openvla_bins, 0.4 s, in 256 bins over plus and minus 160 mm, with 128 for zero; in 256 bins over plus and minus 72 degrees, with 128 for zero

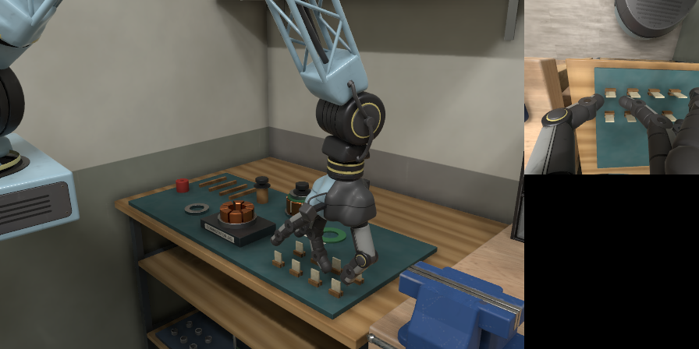R 132 164 842, -2 93 36, -66 -28 69, 25, tips 0 -25 176, 30 124 157, 0 23 178, -30 123 159. Camera 497, -3 -95 -32

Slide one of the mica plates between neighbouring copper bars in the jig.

128 140 132 128 128 128 42 128 128 128 128 128 128 128 128 128 128 128 128
